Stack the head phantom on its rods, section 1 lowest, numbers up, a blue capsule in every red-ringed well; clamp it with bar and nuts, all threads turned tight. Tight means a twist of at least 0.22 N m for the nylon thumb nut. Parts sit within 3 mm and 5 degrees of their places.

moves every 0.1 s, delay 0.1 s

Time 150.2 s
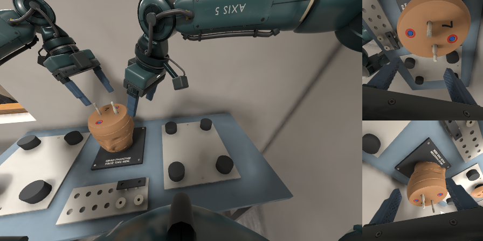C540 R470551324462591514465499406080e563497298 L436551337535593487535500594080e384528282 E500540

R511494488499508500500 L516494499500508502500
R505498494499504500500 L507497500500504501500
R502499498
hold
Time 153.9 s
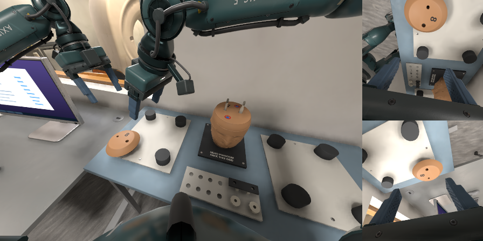C540 R472553320464592517455499411080e565493295 L439552338531594483545501589080e387528286 E500540

R475539509 L476540509
R473544510 L473544511
R472545510 L472545511
R473545510 L474546510
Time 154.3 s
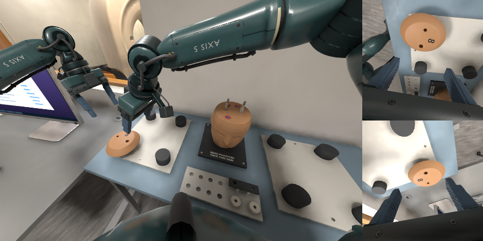C540 R462569323464592517455499411080e556498299 L430569341531593483545501589080e384534284 E500540

R477544509 L477544509501501500500
R483540506500501500500e475518505 L483540507
R489535504 L489535504
R494528502 L494528502
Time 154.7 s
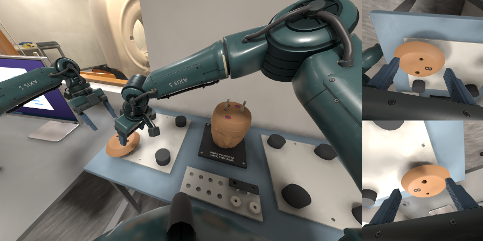C540 R453589327465592517455499411080e541510304 L420589345531593483545501589080e382543282 E500540

R498522501 L497522501e499504498
R499512500 L499513500
hold
R500500500
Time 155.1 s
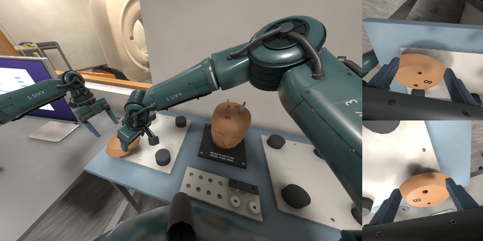C540 R452596327464592517455499411080e539513304 L420596345531594483545501589080e382544281 E500540

hold
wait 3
L500499501
hold
hold
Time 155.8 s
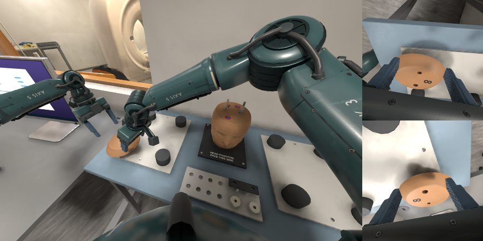C540 R452596327464592517455499411080e539513304 L420596345531594484545500589080e382544281 E500540

hold
R500508500 L501508499
R500517500 L501517499
R499523500 L500523500
R499524500501500500500e496516504 L501525500
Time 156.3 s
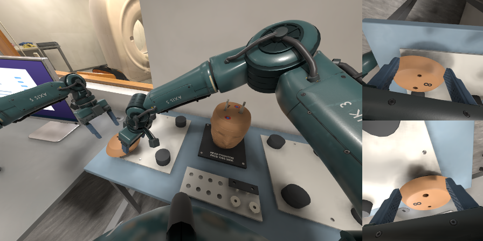C540 R452601327464592517454499411080e537516305 L420601345531594484545501589080e382547281 E500540

R499523500e498519505 L502523499
R498519501e497517504 L502519498
R496510502500500501500 L504511498499500500500
R494504502 L506505497499500499500
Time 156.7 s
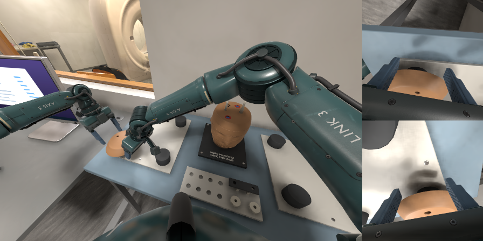C540 R451609327464592518454500411080e536522307 L420609344531594484545501589080e382549281 E500540

R494500503501500501500 L508501497
R494497503 L507498496
R495488502 L505489498500501499500
R496476502 L506477498
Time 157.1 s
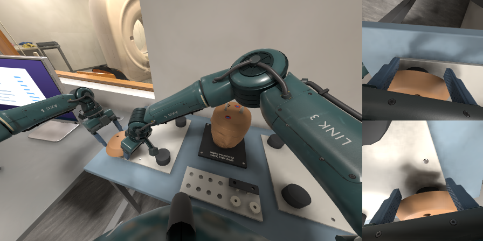C540 R449609328464592518454500411080e535523306 L422609343531593483545501589080e382549281 E500540

R501463501 L512464497
R509454500 L519455496499500499500
R522456498501498502500 L532458493499499498500e503483506
R534462497500497502500 L544464491
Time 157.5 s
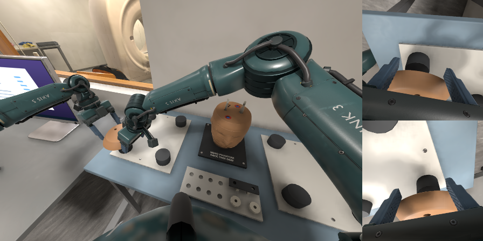C540 R453594328464592518454500411080e544513306 L427594343531593483545501589080e382543282 E500540

R542469496500497502500 L551471490499499497500
R545474495501497502500 L555475489499498497500
R547476494501496502500e553484489 L556477488499498497500
R547476494500496502500 L556477488499498497500
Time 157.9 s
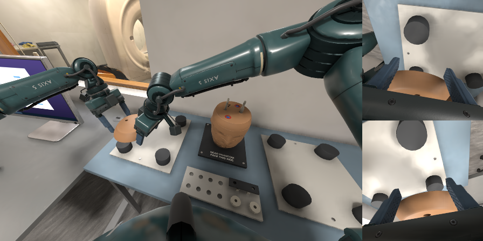C540 R471583326464592517457500410080e561506304 L443583340533593484542501591080e385540285 E500540

R547477494 L556477488499498497500
R547477494500497501500 L556478488
R547477494501497501500 L555478488499498497500
R547477494501497502500 L555478488499498497500
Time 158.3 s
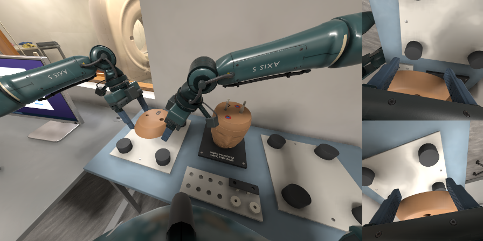C540 R493574323463592515461499408080e584503297 L465574336535592484538501592080e393536293 E500540

R548478494500497502500e548506471 L556478488499498497500e530485519
R548480494500497501500e544508469 L556480489
R549482495501497501500e542513467 L557482489500499497500
R550485495501497501500e539517466 L558484489500498497500
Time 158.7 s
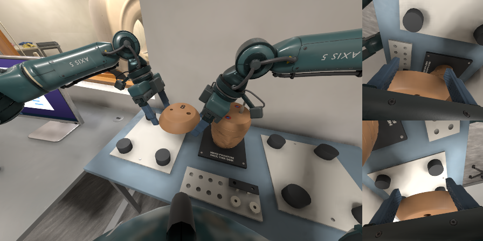C540 R518564321462591513465499406080e610508281 L490565332537592485534502594080e409529302 E500540

R551487495e536520465 L559486490
R551489496500498501500e532522465 L559489491499499497500
R550492497500498501500e527523466 L558492491499499497500
R546495497501498501500e522523469 L554494492500499498500
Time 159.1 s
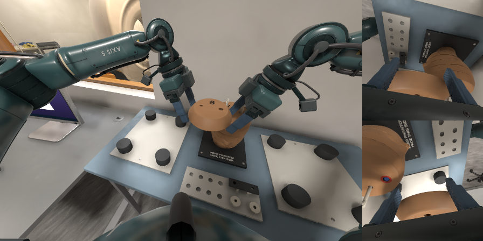C540 R542560319461591512469499405080e625517266 L513560329539591486531502595080e427525308 E500540

R535496497e515517476 L543495493500499498500
R523497498500499501500 L531496494
R509498500 L517498496
hold
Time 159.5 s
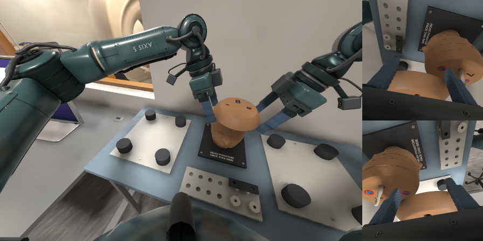C540 R556558318461591511470499405080e629523258 L528559327539591486529502596080e437523309 E500540

R497498500501500501500
L505499497
hold
hold
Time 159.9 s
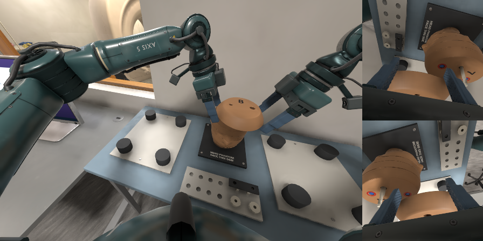C540 R557558318461591511470499405080e629523258 L529559327539591486530502596080e437523309 E500540

R499498509 L507499506
R502498520 L511499517
R506499531 L515499529499501498500
R509498539501501501500 L518499537
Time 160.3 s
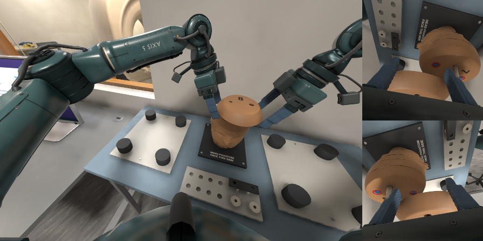C540 R559558324461591511470499405080e629522260 L530559333540591486530502595080e440524309 E500540

R509498540501501500500 L519499538500501498500
R508499537 L517500535
R504504525 L513505522
R501510514e496499507 L509510511
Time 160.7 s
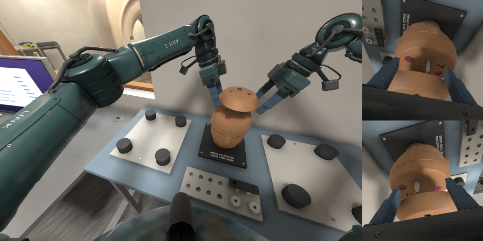C540 R563559340462592512469499405080e624520269 L536560349540590485531502595080e457525308 E500540

R498513506 L507513503
R496513502 L505514499
R496516500 L505517498
R496517500 L505518498
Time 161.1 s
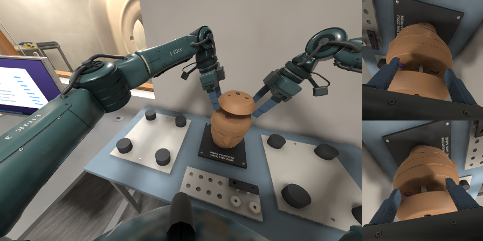C540 R564565342462592512469500405080e623521270 L536566351540590485531502595080e460528308 E500540

R496516500 L505517497
R496511500 L505512497
R496506500 L505506497
hold
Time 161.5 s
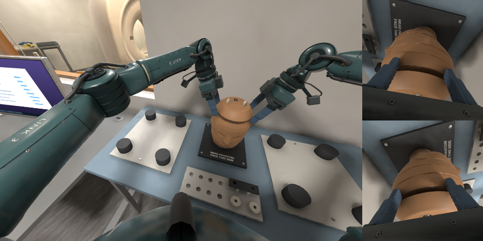C540 R564571342462592512469500405080e624524270 L537572351541590485531502595080e459532309 E500540

hold
R499500499500500501507 L501501499500500499507
R502500498500500500500 L498501501
R506500498 L494500502500500500500
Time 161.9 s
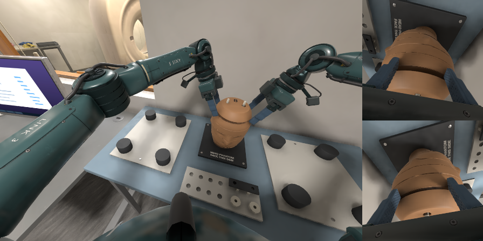C540 R565572342462592512469499405087e625524270 L536573351541590485531502595087e458532309 E500540

R507496498 L492495503
R505487498 L494486503
R504476498 L495476502
R502467497499500499500e497488499 L495467499501499501500
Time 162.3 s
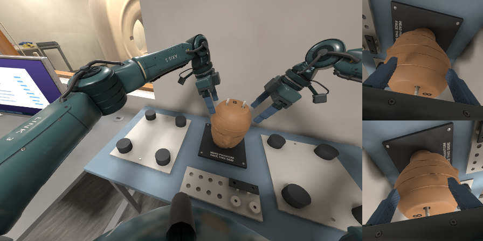C540 R567568341462592512469500405087e625524269 L534568352541590485531502595087e457531309 E500540

R500464494499500499460e496485499 L492463495500498502460
R493475486500498498460e498488496 L485471484499495502460
R485490477500497496460e501494494 L478483473499493503460
R478500470499496495500 L470492464499490505467
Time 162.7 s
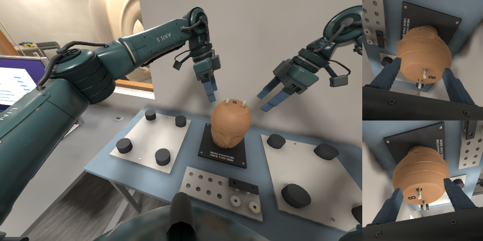C540 R565556336464593511471500404069e624519268 L529555348539591487526503597070e453523309 E500540

R475505467499496495500 L466497459499488506500
R474511467499495494500 L464502458499486507500
R472515469499495494500 L462505460499485507500e456488489
R471521473498495494500 L459511464498485508500e457490486
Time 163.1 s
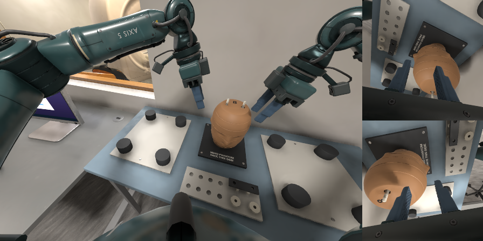C540 R554559322472596508477501403043e625518266 L514554330532594493507505600042e431519307 E500540

R470527477498494493500 L457516467498485508500
R469533482499494493500e482487522 L456521471498484508500
R469536484499494493500 L456524473498483508500
R469536486498495493500 L457526475498483508500
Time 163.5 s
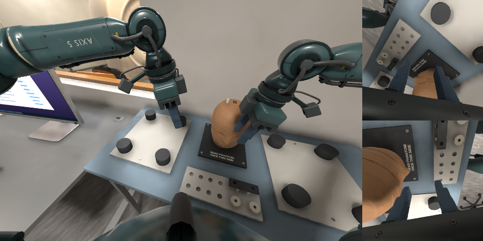C540 R540574311483599504487502401043e617512276 L493562315520598498479506598042e409516299 E500540

R469537486498495493500 L457526475498483509500
R469538486499494493500 L456526475498483509500
R470537487499494493500 L457525475498484508500
R471538487499494493500e453502535 L459526477498485508500
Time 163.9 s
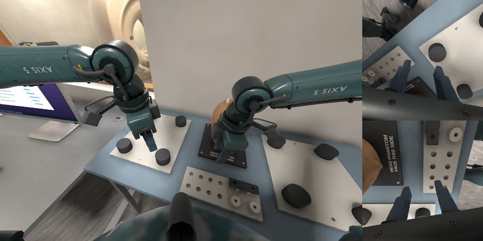C540 R526590305495600500496500400043e600510292 L474574304508600500454504589042e395519290 E500540

R474536489499495494500e455504529 L465526480498487507500
R483530493 L477524486499491505500e486508490
R492522497500499499500 L489520493e494505496
R498512499 L497511498500499501500
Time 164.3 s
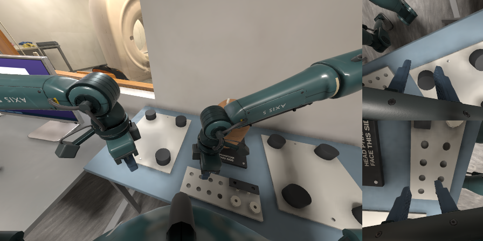C540 R519603301501600499500499400043e587512301 L464583297501600499442501582042e389522286 E500540

hold
hold
hold
R501500500
B500499499
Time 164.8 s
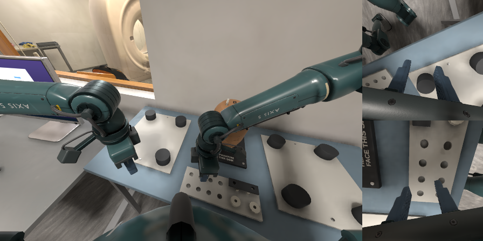C540 R518605301501600499500499400043e584514302 L463585297500600499442501581042e389523286 E500540

R500500500 B500497490
B501494474
B502491458
L501500500 B502487445
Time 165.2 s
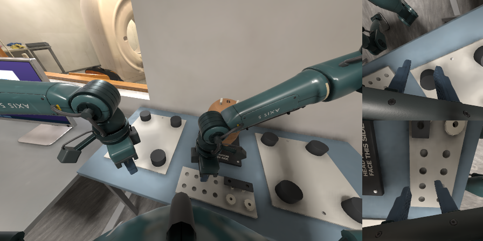C540 R518605301501600500500500400043e585514302 L463585297500600499442501581042e389523286 E500540

B502485437
B503485437
B502487442
B502489453
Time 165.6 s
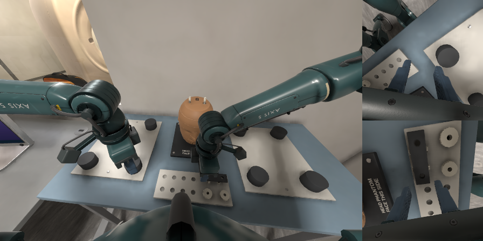C540 R518605301500600500500500400043e582514304 L463585297500600499442501581042e386523283 E500540

B501493468
B501497486
hold
hold
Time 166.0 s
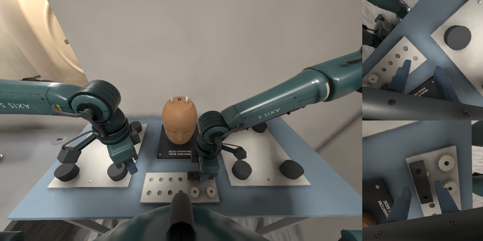C540 R518605301500600500500500400043e585514302 L463585297500600499442501581042e389523286 E500540

hold
hold
R500507500
R500515500500499500500
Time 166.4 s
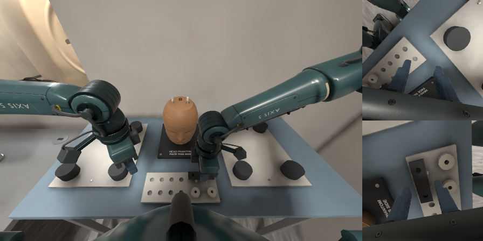C540 R518606301501600500500500400043e584515303 L463585297500600499442501581042e389523286 E500540

R500518501
R499515501
R500509500
R500503500
